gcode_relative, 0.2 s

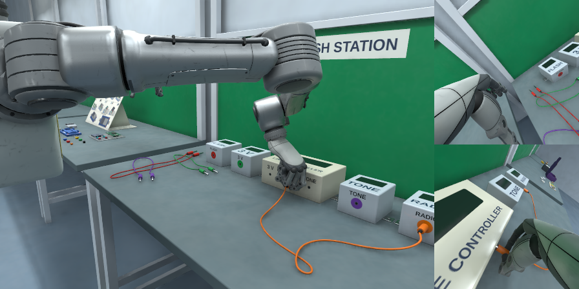R 677 -247 34, 6 20 -98, -3 -98 -21, 0, tips 18 41 121, 19 63 122, 7 48 67, -11 47 60. L 576 391 270, 0 0 -100, -100 0 0, 104, tips 9 10 133, 25 -112 135, 7 -113 135, -11 -113 131. Base. Camera -13 -731 376, 63 73 -25, 76 -65 0

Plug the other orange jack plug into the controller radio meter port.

T1 G91 G1 X8.2 Y0.2 Z0.4
T1 M100 (thumb) 0.0 0.0 -0.9
T2 G91 G1 X-0.3 Y0.2 Z0.3
